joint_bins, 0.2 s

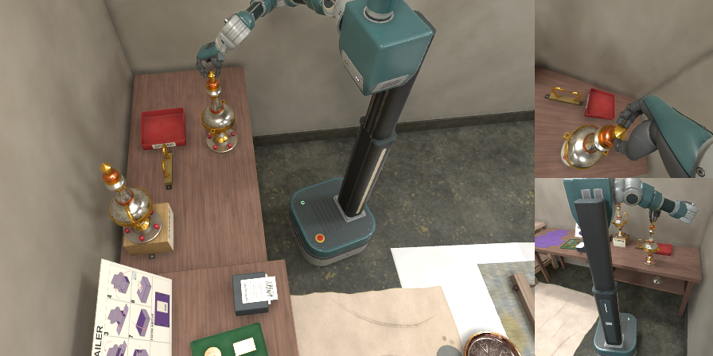R joints 27 64 -32 125 33 -95 79, 474 -308 1131, 0 0 -100, 79 -61 0, 24, tips 14 25 124, 24 63 125, 6 64 125, -10 43 56, -22 42 51. Torso joints 906. Base. Camera 668 761 2165, -19 -48 -86, -93 36 0

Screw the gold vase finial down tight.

128 128 128 128 128 128 128 70 128 125 128 128 131 128 128 131 129 128 128 128 128 128 128 128 128 128 128
